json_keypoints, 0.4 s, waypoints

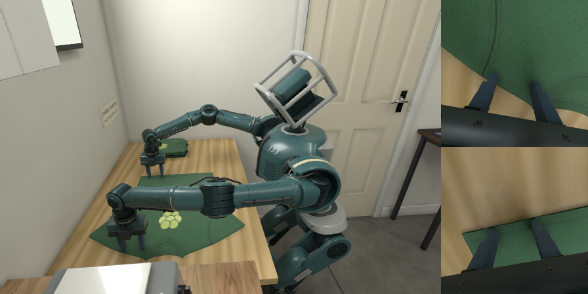R 615 -224 815, 0 -1 -100, -100 0 0, 50. L 616 216 818, 1 -1 -100, -100 -2 -1, 50. Base. Camera 360 803 1458, -6 -90 -44, -100 7 -2
{"right": {"points": [615.9, -223.0, 934.5, 650.5, -224.3, 814.4, 580.4, -224.0, 814.6]}, "left": {"points": [615.5, 217.8, 937.6, 581.5, 215.7, 817.3, 651.3, 216.8, 817.9]}, "base": [0.0, 0.0, 0.000]}

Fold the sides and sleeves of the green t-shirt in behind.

{"right": {"points": [616.2, -223.0, 930.9, 650.4, -224.2, 810.7, 580.4, -223.9, 811.1]}, "left": {"points": [616.3, 217.7, 930.8, 582.2, 215.6, 810.6, 652.1, 216.7, 811.0]}, "base": [-0.1, 0.0, 0.000]}
